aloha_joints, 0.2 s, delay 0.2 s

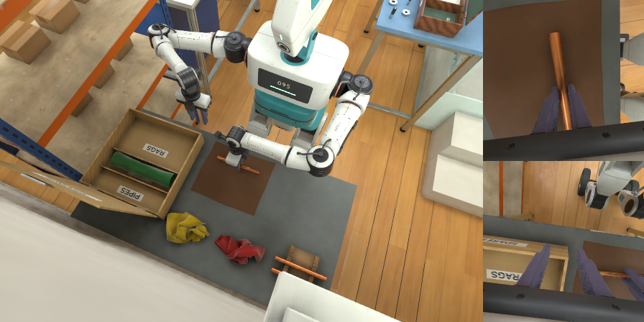R joints 82 79 -68 137 -81 101 -125, 297 -300 948, 0 0 -100, -6 100 0, 49. L joints 88 -1 -99 90 -92 81 5, 372 -79 832, 0 0 -100, -100 -7 0, 17. Torso joints 327. Base. Camera 798 171 1983, -36 -20 -91, -44 90 -2
[1.540, -0.012, -1.731, 1.577, -1.602, 1.410, 0.093, 0.13, 1.434, 1.378, -1.191, 2.393, -1.405, 1.756, -2.182, 0.38, 0.327, 0.000, 0.000, 0.000]

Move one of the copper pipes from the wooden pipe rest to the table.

[1.527, -0.024, -1.741, 1.569, -1.614, 1.399, 0.099, 0.00, 1.434, 1.379, -1.191, 2.393, -1.405, 1.756, -2.182, 0.38, 0.327, 0.000, 0.000, 0.000]
